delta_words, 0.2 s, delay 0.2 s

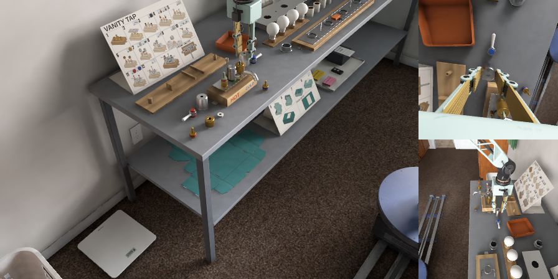R 106 956 1553, 1 100 -1, 75 -1 -66, 45. Base. Camera 1842, -3 69 72, 100 5 0

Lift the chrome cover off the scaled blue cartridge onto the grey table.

R down 28 near 1 tipaway 0 open 15 B500500500
